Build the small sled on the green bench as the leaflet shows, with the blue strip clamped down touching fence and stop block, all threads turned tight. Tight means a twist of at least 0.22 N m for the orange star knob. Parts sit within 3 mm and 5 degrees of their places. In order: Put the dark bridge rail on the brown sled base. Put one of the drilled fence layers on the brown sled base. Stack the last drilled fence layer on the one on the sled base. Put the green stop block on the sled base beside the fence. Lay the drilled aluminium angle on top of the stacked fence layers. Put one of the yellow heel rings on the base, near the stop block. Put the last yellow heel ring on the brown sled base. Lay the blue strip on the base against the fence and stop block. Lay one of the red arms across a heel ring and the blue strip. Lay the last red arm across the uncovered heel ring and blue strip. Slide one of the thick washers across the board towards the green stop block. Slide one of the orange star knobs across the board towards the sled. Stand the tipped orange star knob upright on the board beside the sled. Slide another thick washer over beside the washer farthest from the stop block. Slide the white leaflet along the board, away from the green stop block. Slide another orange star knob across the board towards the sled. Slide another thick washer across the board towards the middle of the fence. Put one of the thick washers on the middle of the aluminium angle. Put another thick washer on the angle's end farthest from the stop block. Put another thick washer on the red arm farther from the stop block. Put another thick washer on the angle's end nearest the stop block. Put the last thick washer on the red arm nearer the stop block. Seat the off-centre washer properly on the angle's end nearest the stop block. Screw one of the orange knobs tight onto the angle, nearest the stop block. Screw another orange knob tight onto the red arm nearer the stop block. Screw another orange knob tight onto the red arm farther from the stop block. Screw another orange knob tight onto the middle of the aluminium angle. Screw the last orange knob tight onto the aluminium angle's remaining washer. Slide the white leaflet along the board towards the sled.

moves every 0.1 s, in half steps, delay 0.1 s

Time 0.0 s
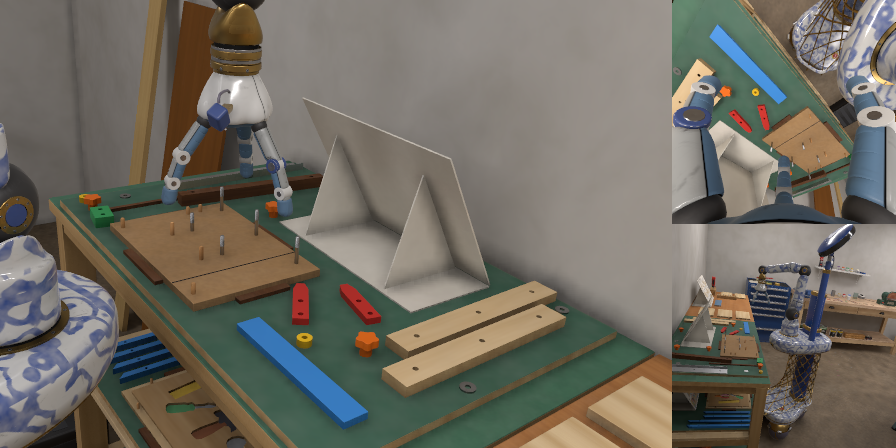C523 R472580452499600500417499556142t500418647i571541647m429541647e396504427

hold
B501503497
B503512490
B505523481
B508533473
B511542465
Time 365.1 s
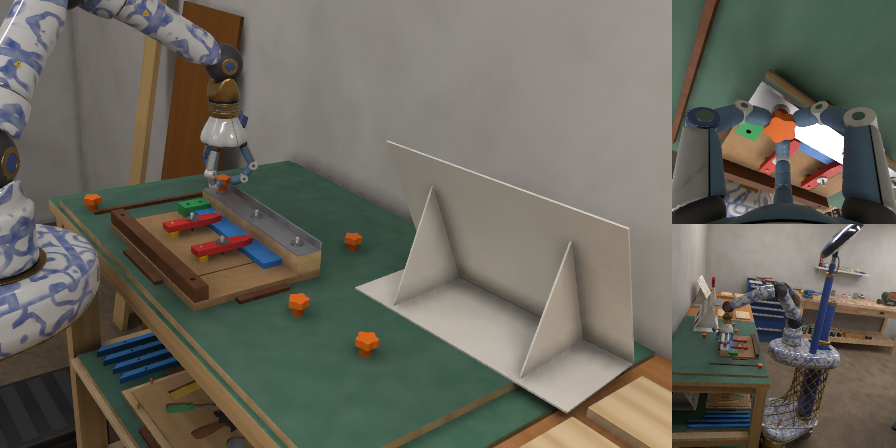C523 R449628583500600501561501421027t500476631i518509631m481509631e388530544

R497502497499614498500
R497500499500614500500
R497502499500606500500
R498500501500566500500
R500500500500524500500
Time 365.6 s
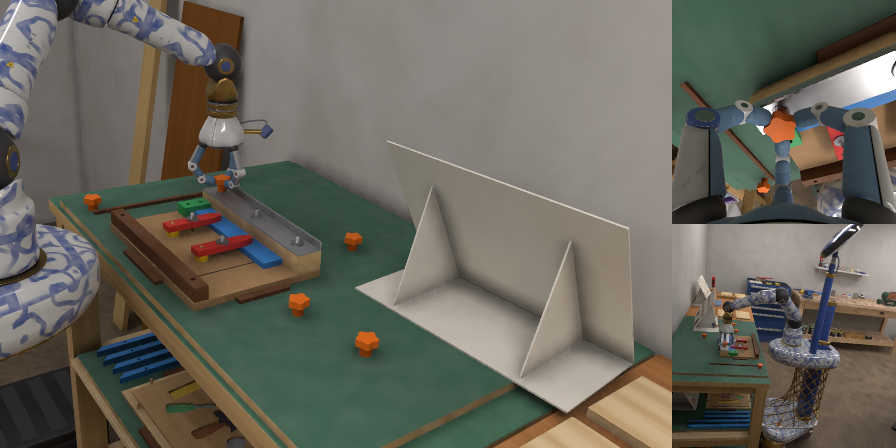C523 R449628583500600500463500407027t500476631i517510631m481509631e381536550

hold
hold
R500500500500496500500t500504498i496497497m504497498
R500500500500490500500t500499500i499500500m501500500
R500500500500488500500i501500500m499500500
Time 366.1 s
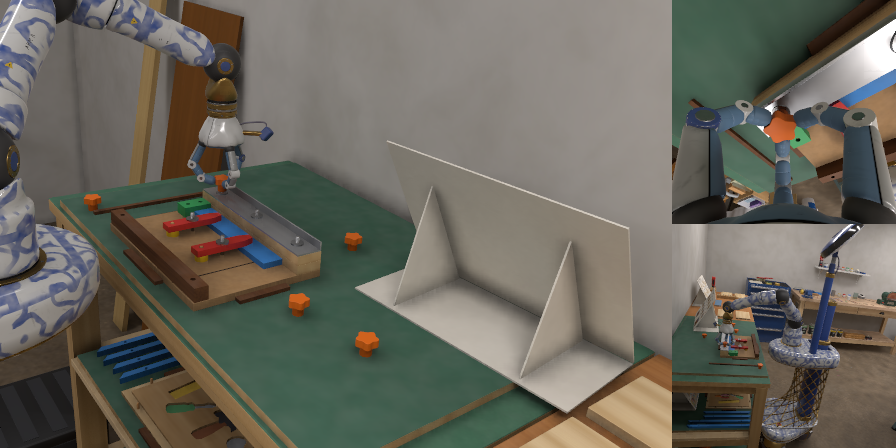C523 R449628583500600500454500411028t500476631i517510631m481509631e380536551

R501498502500488500500t500498500i501500500m499501500
R501498502500486500500t500498500i502501500m498501500
R501498502500480500500t500497500i502501500m498502500
R501496504500460500500t500496501i507503500m495504501
R501496504500438500500t500497501i507503500e511492494
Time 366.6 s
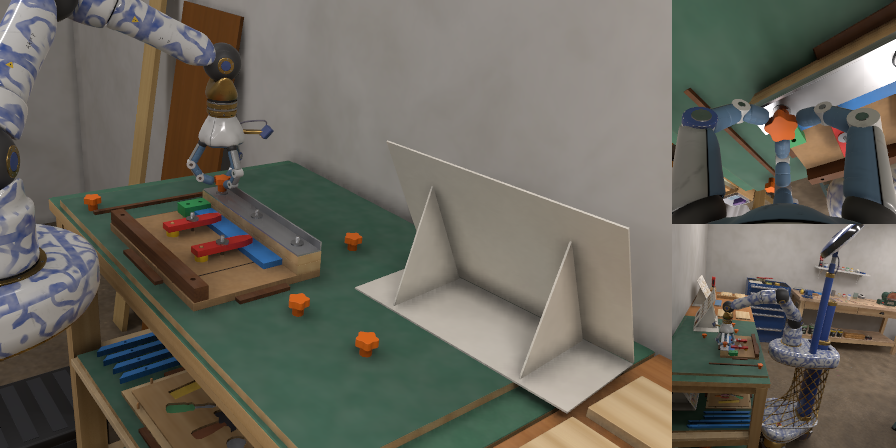C523 R449628583500600500467500406034t500473631i520512632m478510632e381535550

R503498501498416501500m497503501
R501498502499398503500i502501500
R500498500501388502500
R500498500500386500500m500501500
R500498500500386500500
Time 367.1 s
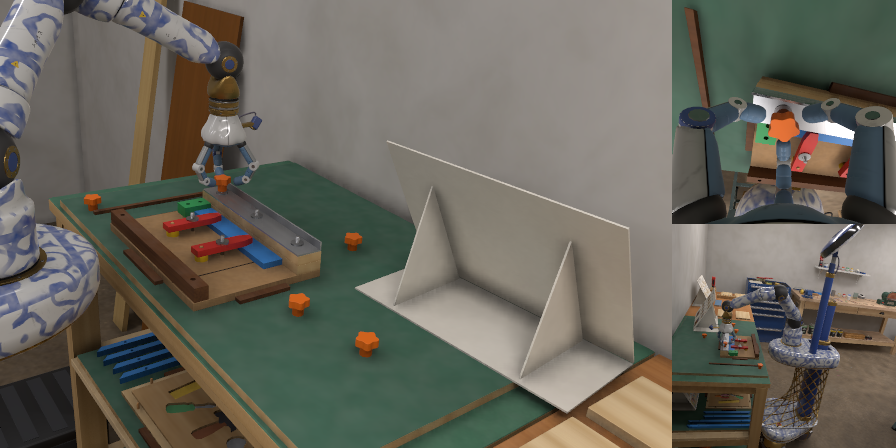C523 R449628584499600500545500411044t500470632i526515632m475514633e386531546

R500500500500388500500e520484480
R500500500500388500500
R500500500500388500500
R502498499500388500500
R500498500500386500500
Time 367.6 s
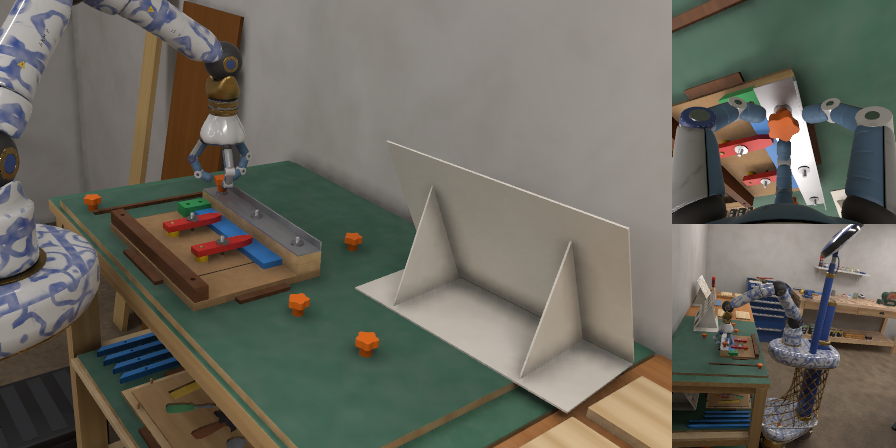C523 R449628584500600500600500494044t500470632i526515632m475515633e392527540

R500500500498386501500e522492484
R500500500498388501500
R500500500500388500500
R499498498500386500500
R499500498498386501500
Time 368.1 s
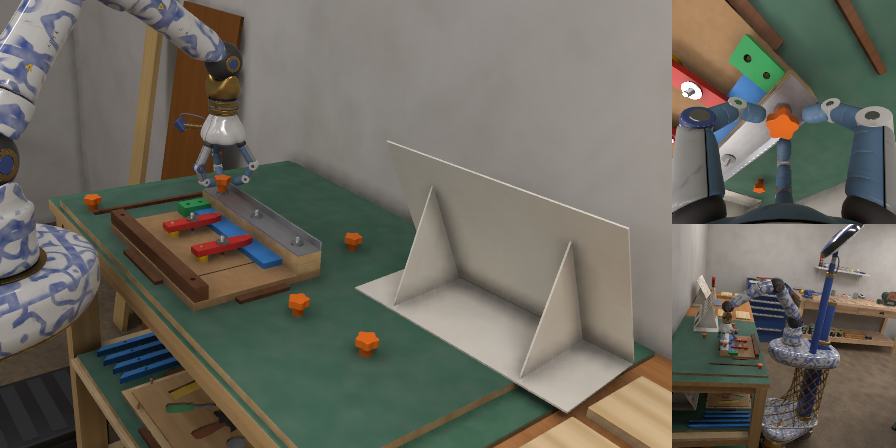C523 R449628584500600500554500584044t500470632i526515632m475515633e398524535

R500500500498386501500e520498486
R501500502500388500500
R500498500500388500500
R500498500500388500500
R500500500500388500500
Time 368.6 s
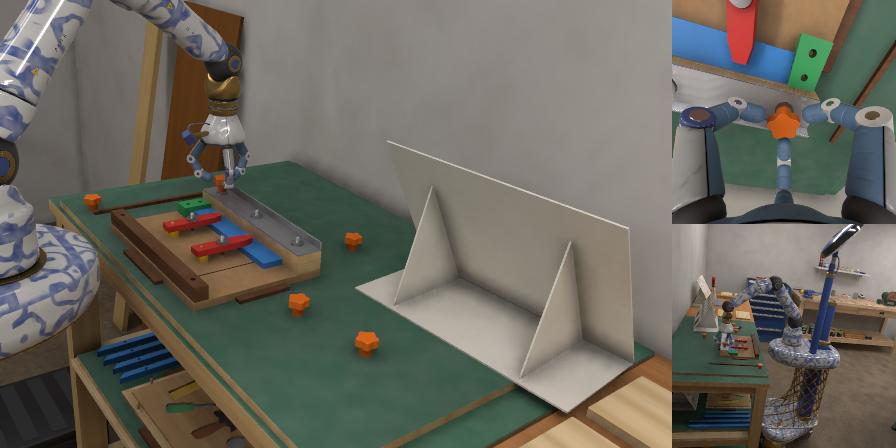C523 R449627584500600500454500589044t500470632i526515632m475515633e404523530

R500500500500386500500
R500500500498386501500e517502487
R500500500498388501500
R500500500500388500500
R501500497500388500500
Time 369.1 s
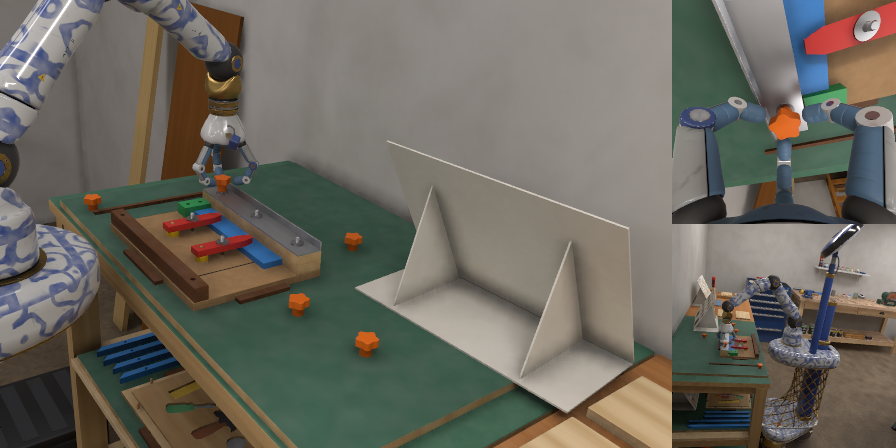C523 R449627584499600499400499503044t500470632i526515632m475515633e410523526

R499500498500394500500
R498500501500434500500
R500500500500476500500
R500500500
hold
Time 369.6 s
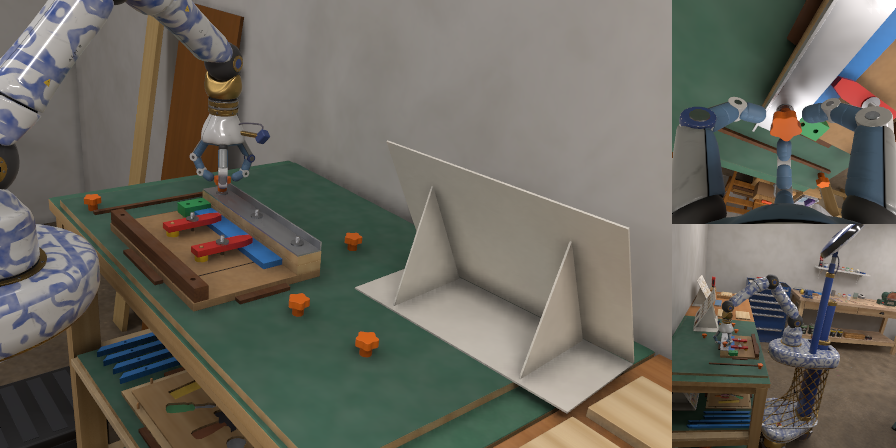C523 R449627584499600499422499437044t500470632i526515632m475515633e415523523

Rt500504500i498499500m502498500
R500498500502506499500t500509500i493496500m507496500
R500498500500508500500i493496501
R500500500500510500500t500502499i497498499m504498498
R500500500500510500500t500503497i494497496m507496495
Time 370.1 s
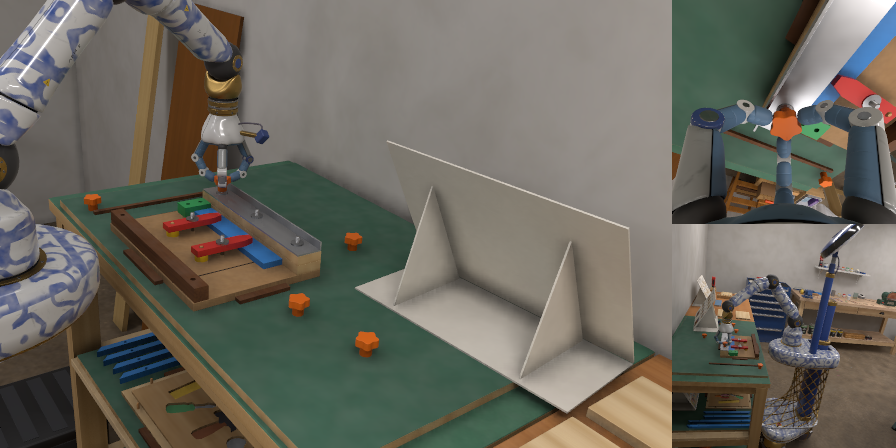C523 R449627584499600500420499440031t500478632i521512633m480512633e414523523

R502500499500512500500t500504497i493496495m508495495
R502500499500516500500t500503499i495498497m505497497
R500498500500536500500i495497497m506496496
R500498500500560500500t500503499i493497497m507495496
R500498500501586502500
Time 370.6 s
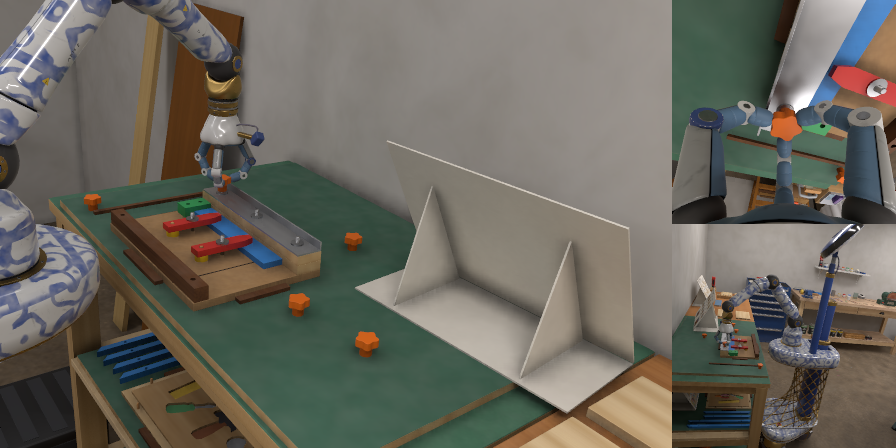C523 R449628584500600500408499460029t500478631i520511631m481511631e413523523

R502498499503604501500t500505498i492496496m508495495e476496517
R500498500500612500500t500506497i491496495m509494494
R500498500500614500500i490495494m510494494
R500500500501614502500
R498498501501614502500i490496494
